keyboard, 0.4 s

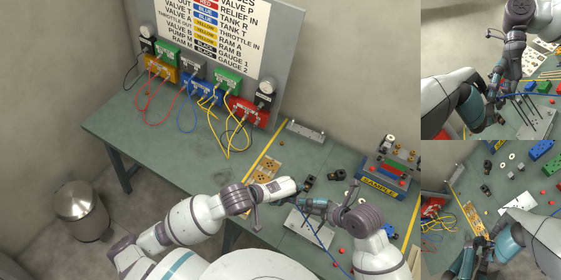R 305 1029 500, -86 33 38, 44 86 26, 15, tips 21 33 153, 23 83 155, 8 54 93. L 296 1030 522, 48 84 23, -76 54 -37, 2, tips 24 -41 133, 27 -71 136, 9 -56 78. Base. Camera 2067, 1 80 59, 100 -2 0

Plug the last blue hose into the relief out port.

R> a1 w1 x1 L> x2
